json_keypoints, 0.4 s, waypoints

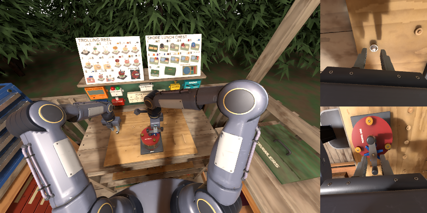R 417 -31 188, 0 0 -100, 100 -3 0, 31. L 531 250 60, 0 0 -100, -17 -99 0, 32. Base. Camera 55 -10 723, 71 -10 -70, -14 -99 0
{"right": {"points": [416.7, -30.8, 308.2, 391.2, -30.2, 188.2, 441.8, -31.5, 188.1]}, "left": {"points": [530.9, 249.8, 180.1, 526.2, 224.2, 60.1, 534.8, 275.5, 60.1]}, "base": [0.0, 0.0, 0.000]}

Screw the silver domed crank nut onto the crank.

{"right": {"points": [415.7, -105.5, 339.5, 394.0, -92.1, 219.6, 437.1, -118.8, 219.5]}, "left": {"points": [530.5, 249.0, 151.5, 525.8, 223.3, 31.5, 534.4, 274.7, 31.5]}, "base": [0.1, -0.1, 0.000]}
